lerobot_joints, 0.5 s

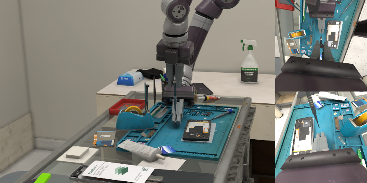R joints -17 72 25 59 82 53 29, 463 121 25, -11 80 -59, 99 13 0, 2. L joints 5 30 22 102 31 26 56, 453 170 161, 7 -22 -97, -100 2 -8, 14. Torso joints 925. Base. Camera 121 1414 486, 33 -91 -26, -94 -33 -3
{"right_j1.pos": -17.1, "right_j2.pos": 72.0, "right_j3.pos": 25.1, "right_j4.pos": 59.4, "right_j5.pos": 82.0, "right_j6.pos": 53.4, "right_j7.pos": 28.8, "right_grip.pos": 2, "left_j1.pos": 4.6, "left_j2.pos": 29.6, "left_j3.pos": 22.3, "left_j4.pos": 101.8, "left_j5.pos": 30.6, "left_j6.pos": 26.4, "left_j7.pos": 56.1, "left_grip.pos": 15, "t1.pos": 924.7, "forward.pos": 0.0, "left.pos": 0.0, "turn_left.pos": 0.0}

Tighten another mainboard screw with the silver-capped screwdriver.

{"right_j1.pos": -17.1, "right_j2.pos": 72.0, "right_j3.pos": 25.1, "right_j4.pos": 59.4, "right_j5.pos": 82.0, "right_j6.pos": 53.4, "right_j7.pos": 28.9, "right_grip.pos": 6, "left_j1.pos": 3.8, "left_j2.pos": 30.9, "left_j3.pos": 23.5, "left_j4.pos": 101.0, "left_j5.pos": 32.5, "left_j6.pos": 24.7, "left_j7.pos": 54.7, "left_grip.pos": 0, "t1.pos": 924.7, "forward.pos": 0.0, "left.pos": 0.1, "turn_left.pos": 0.0}
